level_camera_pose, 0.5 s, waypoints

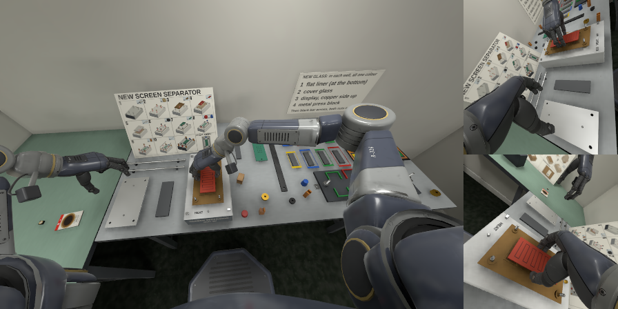R -92 515 303, 0 100 0, -100 0 -9, 52, tips 15 13 124, 24 80 125, 6 81 125, -10 42 58, -22 41 53. L -394 451 246, 0 100 0, -70 0 -72, 80, tips 15 1 125, 24 -94 126, 6 -94 125, -10 -40 66, -21 -39 60. Base. Head -6 52. Camera 622, 0 78 62, 100 0 0
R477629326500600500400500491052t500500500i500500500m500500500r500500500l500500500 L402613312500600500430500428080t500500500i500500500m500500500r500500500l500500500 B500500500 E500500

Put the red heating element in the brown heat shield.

R477630326500600500400500491037t501507499i500497499m500497500r500500501l501499501 L402613312500600500431500428081t500501500m500499500
